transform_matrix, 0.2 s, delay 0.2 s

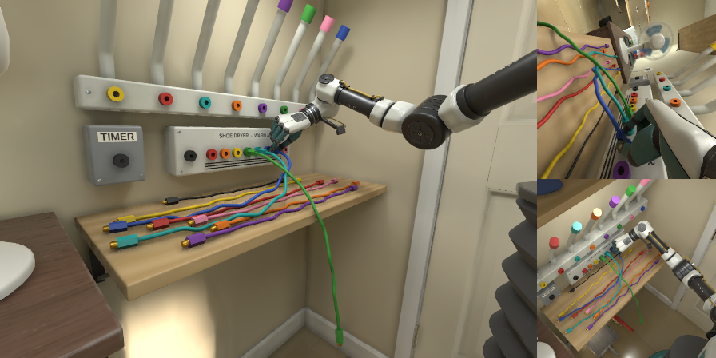R 617 -487 906, 62 -1 -78, 24 95 18, 4, tips 16 31 123, 17 56 126, 6 45 63, -10 43 55, -22 42 51. Base. Camera 328 266 979, 37 -91 -20, -92 -38 3
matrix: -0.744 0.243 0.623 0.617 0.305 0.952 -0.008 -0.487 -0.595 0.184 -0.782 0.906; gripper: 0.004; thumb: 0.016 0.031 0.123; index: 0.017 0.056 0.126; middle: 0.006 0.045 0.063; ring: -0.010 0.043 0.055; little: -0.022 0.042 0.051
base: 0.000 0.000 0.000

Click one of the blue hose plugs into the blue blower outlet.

matrix: -0.723 0.201 0.661 0.625 0.265 0.964 -0.003 -0.490 -0.638 0.172 -0.751 0.907; gripper: 0.000; thumb: 0.020 0.065 0.108; index: 0.024 0.019 0.104; ring: -0.011 0.043 0.056; little: -0.021 0.042 0.051
